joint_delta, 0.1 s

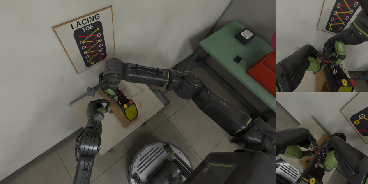R joints 83 -1 -68 57 65 -95 44, 546 45 185, -44 -5 -89, 88 15 -45, 5, tips 18 32 107, 18 62 108, 6 43 74, -10 40 65, -22 39 59. L joints 39 39 -39 112 46 -56 84, 537 77 184, 13 -80 -59, -97 -22 9, 0, tips 15 -39 124, 16 -56 125, 6 -44 68, -10 -41 60, -22 -40 54. Torso joints 235. Base. Camera 314 154 800, 27 -34 -90, -62 -78 11

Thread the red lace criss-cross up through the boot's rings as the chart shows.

R500509502508501497498499t500500500i500500500m500500499r500500500l501500499 L499500500499499502499500t501494498i501505498m500500500r500500500l500500500
